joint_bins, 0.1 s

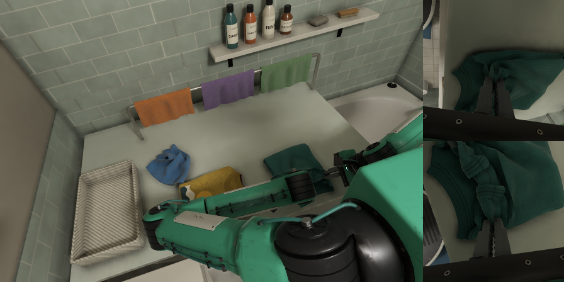R joints 67 38 -109 138 -159 74 27, 378 -64 47, 43 30 -85, 90 -14 41, 4. L joints 50 41 -91 140 22 -80 13, 367 68 55, 41 -30 -86, 91 14 39, 5. Torso joints 695. Base. Camera 4 381 820, 66 -10 -74, -29 -95 -13

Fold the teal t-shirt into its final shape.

128 129 128 128 129 127 128 6 128 130 128 128 130 130 127 5 128 128 128 128
